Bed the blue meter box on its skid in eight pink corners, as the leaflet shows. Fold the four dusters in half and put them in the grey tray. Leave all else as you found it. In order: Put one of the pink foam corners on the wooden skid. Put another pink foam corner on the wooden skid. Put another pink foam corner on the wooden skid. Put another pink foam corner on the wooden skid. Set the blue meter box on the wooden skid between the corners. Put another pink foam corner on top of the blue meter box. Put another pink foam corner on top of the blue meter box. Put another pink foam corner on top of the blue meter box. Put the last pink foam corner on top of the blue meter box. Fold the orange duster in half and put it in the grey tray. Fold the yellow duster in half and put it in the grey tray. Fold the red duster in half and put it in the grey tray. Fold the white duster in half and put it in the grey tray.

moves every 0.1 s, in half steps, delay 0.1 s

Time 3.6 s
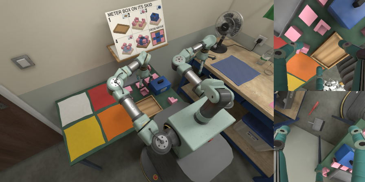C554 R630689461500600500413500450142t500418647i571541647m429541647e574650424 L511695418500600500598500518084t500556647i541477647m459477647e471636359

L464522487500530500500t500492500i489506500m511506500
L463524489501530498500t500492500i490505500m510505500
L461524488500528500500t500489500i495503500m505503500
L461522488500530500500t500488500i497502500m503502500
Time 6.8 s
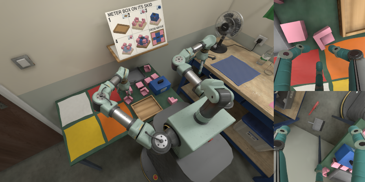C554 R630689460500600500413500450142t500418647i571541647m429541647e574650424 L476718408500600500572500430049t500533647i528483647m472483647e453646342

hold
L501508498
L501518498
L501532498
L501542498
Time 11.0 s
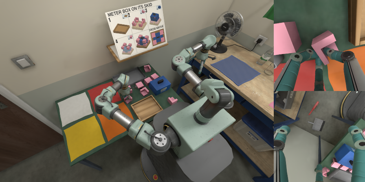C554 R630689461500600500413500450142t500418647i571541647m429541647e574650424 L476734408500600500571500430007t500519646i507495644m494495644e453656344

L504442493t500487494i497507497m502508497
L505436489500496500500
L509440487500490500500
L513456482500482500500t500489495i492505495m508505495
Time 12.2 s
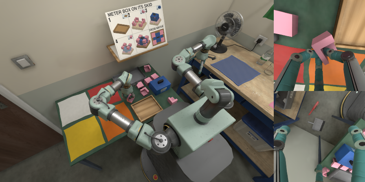C554 R630689460500600500413500450142t500418647i571541647m429541647e574650424 L483721399500600501594500465007t500518646i506495644m494495644e449650337

L519498476500468500500
L519498474500466500500e495518493
L519498474500466500500
L518498473498466499500
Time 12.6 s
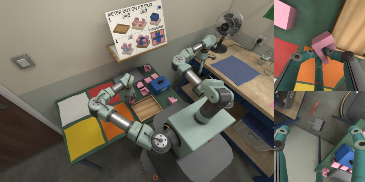C554 R630689460500600500413500450142t500418647i571541647m429541647e574650424 L486721394500600500599500486007t500518646i506495644m494495644e448652335

L517496475500466500500i493506495m507507495
L517498475500466500500
L519498476500466500500
L519498476500466500500
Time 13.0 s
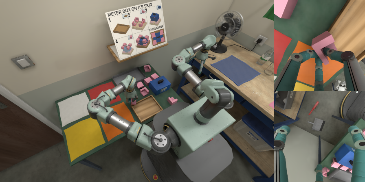C554 R630689460500600500413500450142t500418647i571541647m429541647e574650424 L489721390500600500600500507007t500518646i506495644m494495644e447653334

L519498474500466500500
L519498474500468500500
L519498476500468500500
L519498476500466500500
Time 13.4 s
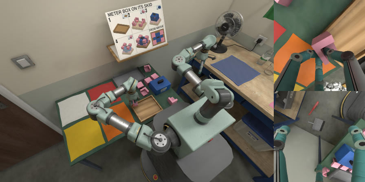C554 R630689460500600500413500450142t500418647i571541647m429541647e574650424 L492721386500600501596500528006t500518646i506495644m494495644e447655333

L517498475500466500500
L516500477500470500500
L514502480501474498500
L511510486500480500500
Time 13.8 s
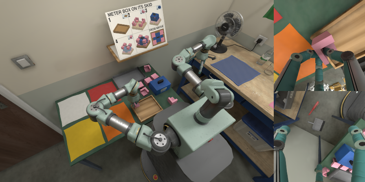C554 R630689460500600500413500450142t500418647i571541647m429541647e574650424 L495721382500600501589500546006t500518646i506495644m494495644e446657332

L508518488500488500500
L505522494500494500500
L502520496
L501512498
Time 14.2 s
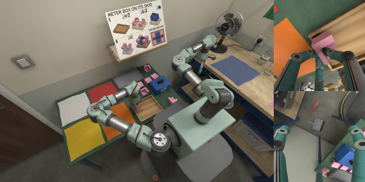C554 R630689460500600500413500450142t500418647i571541647m429541647e574650424 L496725381500600501586500551006t500518646i506495644m494495644e446660332

hold
hold
L501498498
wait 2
L501502498
L501508498
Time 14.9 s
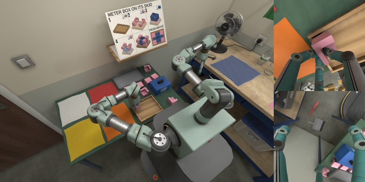C554 R630689460500600500413500450142t500418647i571541647m429541647e574650424 L496726381500600501586499551006t500518646i506495644m494495644e446661332

L501512498
L501512498
L501510498
L501510498
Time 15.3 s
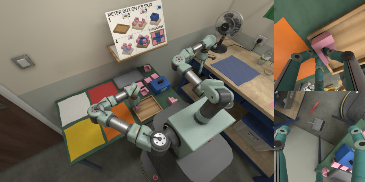C554 R630689460500600500413500450142t500418647i571541647m429541647e574650424 L496728381500600501586499551006t500518646i506495644m494495644e446662332

L501512498i493507495m506508495
L501512498497500501500
L501512498i493505495m507505495
L501510498
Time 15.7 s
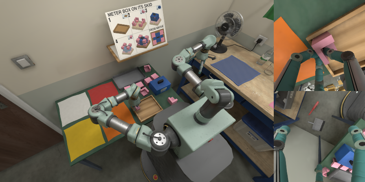C554 R630689460500600500413500450142t500418647i571541647m429541647e574650424 L496731381500600500586500551006t500518646i506495644m494495644e446664332

L501508498
L501504498
hold
hold
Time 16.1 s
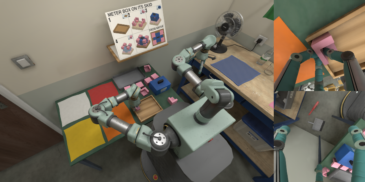C554 R630689460500600500413500450142t500418647i571541647m429541647e574650424 L496732381500600499586500551007t500518646i506495644m494495644e447664332

hold
Lt500494498i496504498m504504498
Lt500499500i499500500m501500500
Lt500501500i501499500m499499500
Lt500503500i502499500m498499500
Lt500504499i503499499m497499499
Lt500507500i510496501m490495501
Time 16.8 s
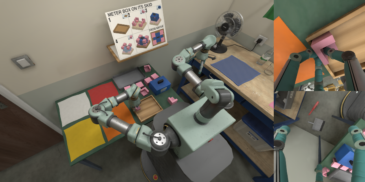C554 R630689460500600500413500450142t500418647i571541647m429541647e574650424 L496732381500600499586500551012t500521646i508493644m492493644e447664332

Lt500511500i515493502m484493502
Lt500507500i514493502
Lt500502500m491496501
Lm495498501
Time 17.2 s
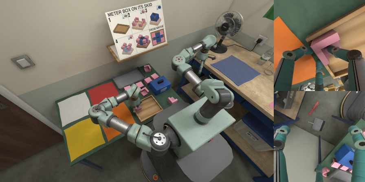C554 R630689460500600500413500450142t500418647i571541647m429541647e574650424 L496732381500600499586500551039t500530646i523486646m478486646e447664332

Li502499501
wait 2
L501486498
L501474498
L501456498
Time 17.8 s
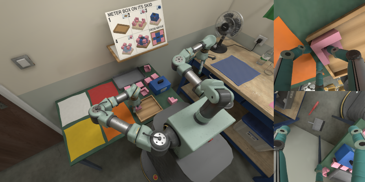C554 R630689460500600500413500450142t500418647i571541647m429541647e574650424 L496731381500600499586500551042t500529646i525485647m475486647e446663332

L501442498t500501500i501500500
L499430497500498500500
L494424499500494500500t500503500i503499500m497498500
L482432500500484500500
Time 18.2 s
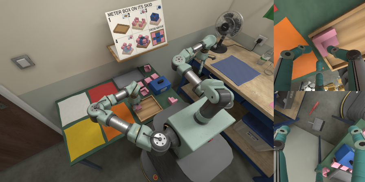C554 R630689460500600500413500450142t500418647i571541647m429541647e574650424 L496721381500600500586500551043t500530646i525485647m475486647e446656332

L470446503500476500500t500504500i503498500m496498500
L458462504500466500500t500503500i503498500m497498500
L454472504500462500500t500504500i504498500m497498500
L451478505500460500500t500504500i504498500m496498500
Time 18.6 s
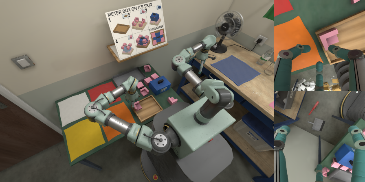C554 R630689460500600500413500450142t500418647i571541647m429541647e574650424 L490712382500600500576500564051t500534646i529483647m471483647e444652328

L451478505500460500500t500504500
L451476505500460500500t500505500i504497500m495497500
L451476505502460501500
L450478507502460501500t500505500i505497500m495497500
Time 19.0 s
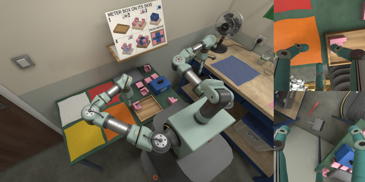C554 R630689460500600500413500450142t500418647i571541647m429541647e574650424 L481708383501600500558500582062t500539646i533481647m466481647e443651323

L450478507500460500500
L451478505500460500500t500506500i506497500m495497500
L453478506500460500500t500504500i504498500m497498500
L455478505499462502500t500506500i505497500m495497500
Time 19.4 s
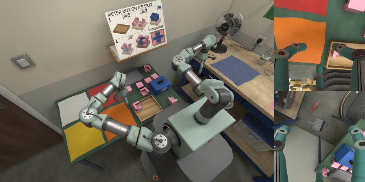C554 R630689460500600500413500450142t500418647i571541647m429541647e574650424 L472705384501600500536500593073t500545646i538478647m462478647e442649320

L455478505499464502500t500503500
L461480503501468503500t500504500i504498500m495497500
L465484503502470501500t500503500i504498500
L474486503500476500500t500504500m497498500
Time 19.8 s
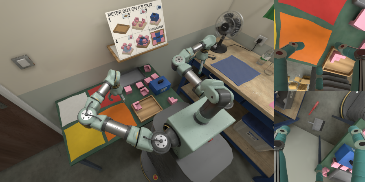C554 R630689460500600500413500450142t500418647i571541647m429541647e574650424 L464701386500600500514500599083t500549646i543475647m457475647e441648318

L479488503500480500500i503499500m498499500
L484490501500486500500
L489492499500490500500
hold
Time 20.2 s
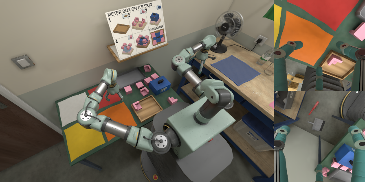C554 R630689460500600500413500450142t500418647i571541647m429541647e574650424 L459700386500600500502500600089t500553646i546474647m455474647e441647318

hold
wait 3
R504496500501500498500
R508492502502502496500
R513488504504504495500
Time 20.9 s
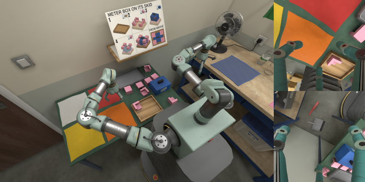C554 R630689461501600500413501450142t500418647i571541647m429541647e574650424 L459700386500600500501500600089t500553646i546474647m455474647e441647318

R517484506505504494500
R521480508507504490500
R524476510509506487500
R526474510511508486500
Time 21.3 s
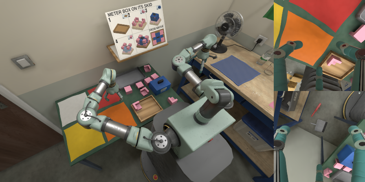C554 R633686462506600503412506452142t500418647i571541647m429541647e575651424 L459700386500600500501500600089t500553646i546474647m455474647e441647318

R530470512512508484500
R531464513513508482500
R533458514514508480500
R532454516517508479500
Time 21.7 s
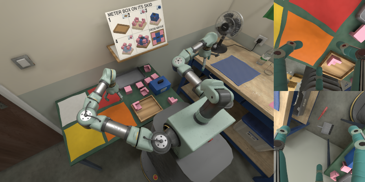C554 R639681465516598510411519458142t500418647i571541647m429541647e577654425 L459700386500600500501500600089t500553646i546474647m455474647e441647318

R531450518519508476500e513530509
R531444519519508474500e518534509 Le502500505
R527438518520508472500e516538508
R522434519521506470500 L500496500e501508507
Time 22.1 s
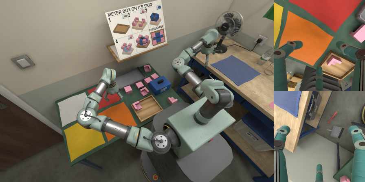C554 R644672469532593520414537465142t500418647i571541647m429541647e579658427 L459700386500600500501500600089t500553646i546474647m455474647e441647318

R517430520522506468500 Le501510507
R512428521523504467500
R503424521524502465500e519538507
R494422522525500463500e522544506
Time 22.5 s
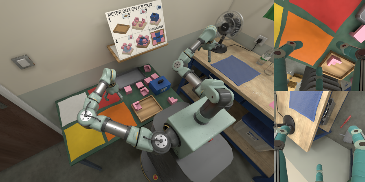C554 R648659473550581531422558475142t500418647i571541647m429541647e582664428 L459700386500600500501500600089t500553646i546474647m455474647e441648318

R482422523526498461500e524548505
R471422524526494460500e522542504
R459428525526492460500e523548502
R446434525525490459500e526550502
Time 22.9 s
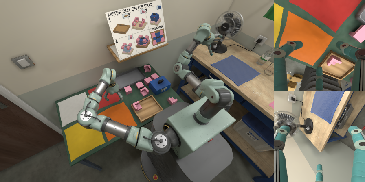C554 R644644478567561543439578484142t500418647i571541647m429541647e586672429 L459699386500600500501500600089t500553646i546474647m455474647e441648318

R430438524524488456500e524546501
R416448526522484455500e525548499
R404460524520480454500e528552498
R392474525517476455500e530550497
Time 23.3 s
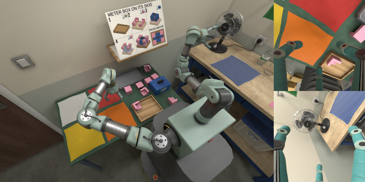C554 R631633483576534556464593493142t500418647i571541647m429541647e590680428 L459700386500600500501500600089t500553646i546474647m455474647e441648318

R382492523516474454500e533550496
R380508522513474451500e538554494
R401520516507482439500e558560495
R448520510505498418500e589560499
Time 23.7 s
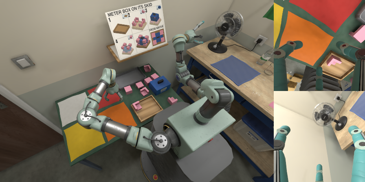C554 R609631488572505569494600499142t500418647i571541647m429541647e597690427 L459700386500600500501500600089t500553646i546474647m455474647e441648318

R501510503502518396500e628556502
R537498498501534385500e653544501
R542492492501542380500e661530494
R529498490499542379500e659518484
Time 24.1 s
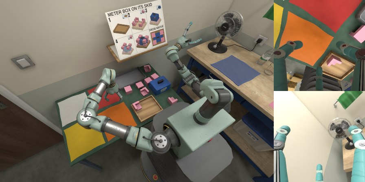C554 R608632489568459560555584495142t500418647i571541647m429541647e622699427 L459700386501600500501500600089t500553646i546474647m455474647e441648318

R513512491495544378500
R509526500491544378500e653504466
R514530511486544387500e636502458
R525524521482540404500e613504455
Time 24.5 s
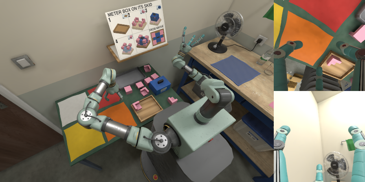C554 R610633488534419548593523472142t500418647i571541647m429541647e650701421 L459700386500600500501500600089t500553646i546474647m455474647e441648318

R535514524481536421500e588504456
R538508523481532430500e577504457
R538504523482530433500e569500458
R536504522483528434500e565496458
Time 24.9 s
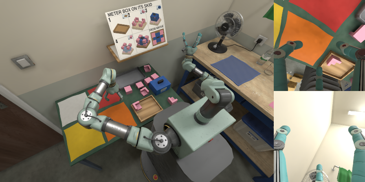C554 R615637493503416554583472452142t500418647i571541647m429541647e666701413 L459699386500600500501500600089t500553646i546474647m455474647e441648318

R533506518485526435500e560492460
R531508515487522436500e556488463
R530506512486520438500e553484464
R530504508486518442500e547484467
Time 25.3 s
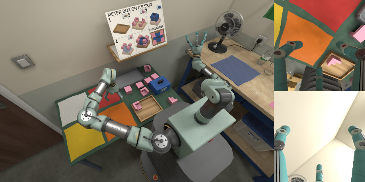C554 R621639497479425563556438445142t500418647i571541647m429541647e677699405 L459699386500600500501500600089t500553646i546474647m455474647e441648318

R530500503489516446500e542484469
R530498499491512449500e536486471
R529494494492510452500e534484472
R528492489492508454500e533482474
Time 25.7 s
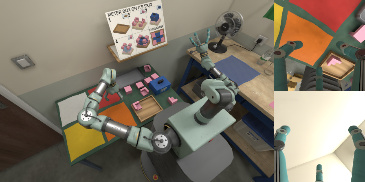C554 R626640498462440570526420446142t500418647i571541647m429541647e685696399 L459699386500600500501500600089t500553646i546474647m455474647e441648318

R526492484493508454500e529482476
R523492480495506455500e528482478
R519492478497504456500e525480481
R516496477497502456500e525476481
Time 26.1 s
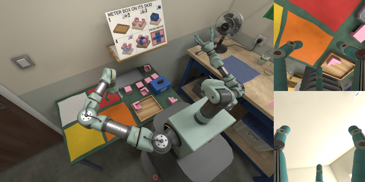C554 R630640496450455574500414448142t500418647i571541647m429541647e691692394 L459699386500600500501500600089t500553646i546474647m455474647e441648318

R509504478495502455500e523474485
R500516478495500451500e523468485
R487536480492496447500e523462489
R477554484492494443500e521456493
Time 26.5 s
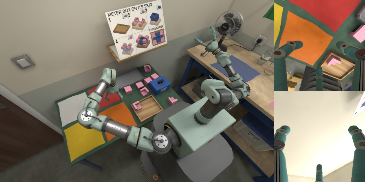C554 R631642493440474576475417451142t500418647i571541647m429541647e695687391 L459699386500600500501500600089t500553646i546474647m455474647e441648318

R469570487490492444500e519452498
R468576489489492446500e518446500
R469580490489490450500e513448504
R473578487490488453500e511450505
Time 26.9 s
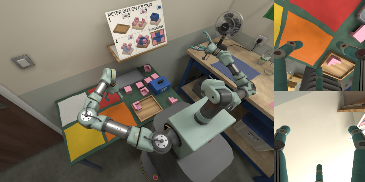C554 R626656491432501573449427454142t500418647i571541647m429541647e699679390 L459699386500600500501500600089t500553646i546474647m455474647e441648318

R476574486490488457500
R481566484492490463500
R485558486492490467500
R489548486493490474500
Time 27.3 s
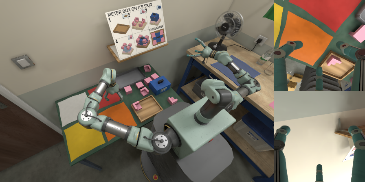C554 R622670489430523568435440454142t500418647i571541647m429541647e700674391 L459699386500600500501500600089t500553646i546474647m455474647e441648318

R491538487493492479500e499468511
R493532488495494482500e501472507
R495520488497496488500
R497512492499498493500
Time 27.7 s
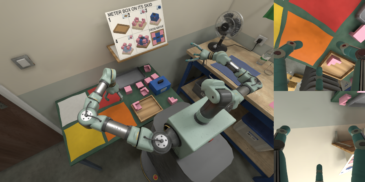C554 R620678487431535563430447453142t500418647i571541647m429541647e700670392 L459699387500600500501500600089t500553646i546474647m455474647e441648318

R498502495500498496500
hold
hold
hold
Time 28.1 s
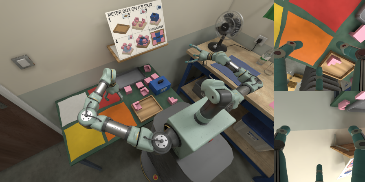C554 R620680487431537562429449452142t500418647i571541647m429541647e700670392 L459699386500600500501500600089t500553646i546474647m455474647e441648318

hold
hold
R499492493
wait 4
Re499500502
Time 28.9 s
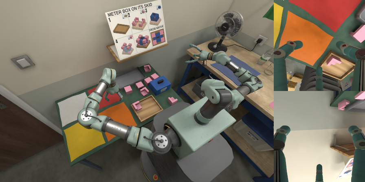C554 R620679486431537562429449452142t500418647i571541647m429541647e700670392 L459699386500600500501500600089t500553646i546474647m455474647e441648318

Re496512503
Re494522504
Re491530505
R500496496e488536507
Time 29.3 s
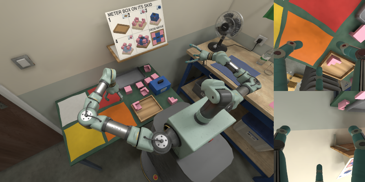C554 R620679486431537563429449452142t500418647i571541647m429541647e699674392 L459699386500600500501500600089t500553646i546474647m455474647e441648318

Re485540508
Re482542509
R497496496t500506500i495497500m505497500e481536511
R493500496500498496500t500512500i490494500m510494500e488516512
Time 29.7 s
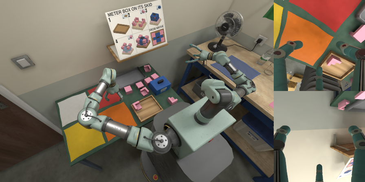C554 R620679486431537562429449452142t500420647i570540647m430540647e696682393 L459699386500600500501500600089t500553646i546474647m455474647e441648318

R487502496502496492500t500511500i490494500m510494500
R478506494503494486500t500509499i491495499m509495499
R472508493504492482500t500506500i491495500m509495500
R466512492504492478500t500505500i490495500m510495500
